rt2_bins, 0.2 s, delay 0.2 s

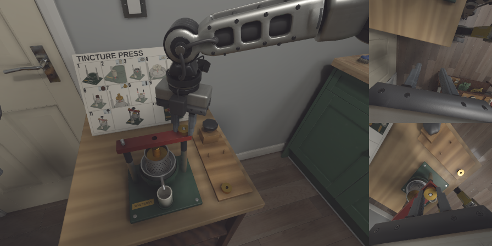R 430 -102 1003, 0 0 -100, -56 -83 0, 28. L 370 284 1017, 0 0 -100, -100 0 0, 44. Base. Camera 120 -21 1317, 71 -19 -68, -26 -97 0

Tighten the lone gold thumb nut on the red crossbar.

0 128 128 128 129 128 100 214 128 128 128 128 128 128 153 128 128 128
